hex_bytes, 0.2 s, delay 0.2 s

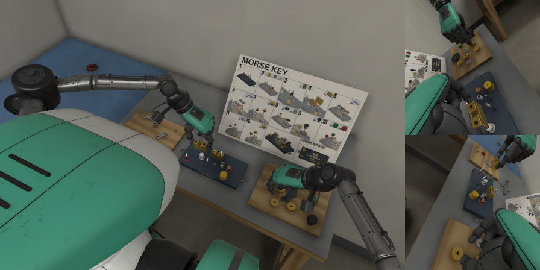R 230 772 417, 0 100 0, -77 0 64, 10, tips 16 29 124, 15 65 125, 6 43 74, -10 40 66, -21 39 59. L -3 727 575, 0 100 0, -92 0 38, 24, tips 14 -20 124, 14 -73 125, 6 -45 63, -10 -43 56, -22 -42 51. Base. Camera 849, 0 77 64, 100 -1 0

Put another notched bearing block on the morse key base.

800800800800800800E3B80080080080080080080080080080080080080080080081A74C81A7FE801834E97800800800800800800800800800800800800800800800800800800
